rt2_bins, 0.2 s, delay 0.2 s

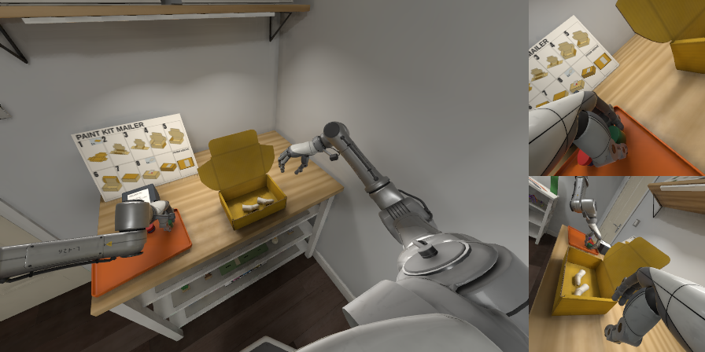R 632 -399 931, 13 21 -97, 50 83 24, 44, tips 14 21 134, 25 81 136, 7 81 135, -11 81 131. L 659 113 828, -1 0 -100, -98 19 1, 25, tips 15 -29 134, 24 -67 135, 6 -73 136, -11 -65 131. Base. Camera 132 -37 1457, 66 -32 -68, -43 -90 0

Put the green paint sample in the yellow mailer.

0 128 128 128 128 128 128 148 128 128 128 128 128 128 128 128 128 128 128 128 117 106 151 127 127 91 230 128 126 127 128 128 128 128 129 128 128 128 128 128 128 128
